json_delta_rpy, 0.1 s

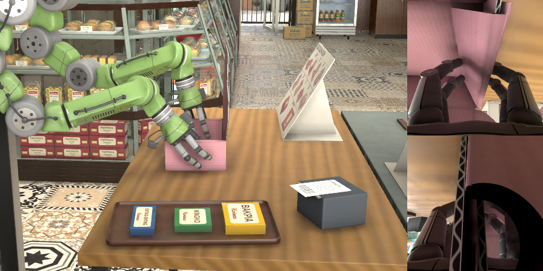R 544 -102 32, 66 2 -75, -3 100 0, 5, tips 18 -8 143, 18 14 142, -18 14 144, -18 -6 144. L 523 136 43, 30 1 -95, -6 100 -1, 37, tips 18 23 147, 18 -30 147, -18 -28 147, -18 24 147. Base. Camera 652 -1789 571, -6 96 -27, 100 6 0

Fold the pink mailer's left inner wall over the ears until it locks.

{"right": {"position": {"x": -0.3, "y": 0.1, "z": 0.2}, "grip": 0.00}, "left": {"position": {"x": 1.7, "y": 1.4, "z": 0.0}, "rotation": {"roll": 0.4, "pitch": -4.0, "yaw": 0.0}, "grip": 0.25, "thumb": {"thumb_x": 0.0, "thumb_y": -2.1, "thumb_z": 0.0}, "middle": {"middle_x": 0.0, "middle_y": 1.8, "middle_z": 0.0}, "ring": {"ring_x": 0.0, "ring_y": -1.5, "ring_z": 0.0}}}
